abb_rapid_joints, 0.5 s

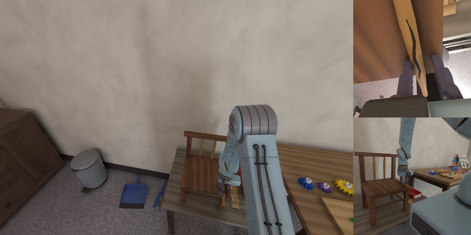R joints -14 43 -9 124 20 17 -20, 472 50 765, -1 0 -100, -1 -100 0, 29. Torso joints 481. Camera 26 202 1487, 81 17 -57, 20 -98 0
MoveAbsJ [-13.6,43.3,-8.6,123.7,20.3,17.3,-20.4], vmax, fine, tool0;
g_MoveTo 29.4;
Set_torso [481.4];

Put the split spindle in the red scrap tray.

g_MoveTo 0.0;
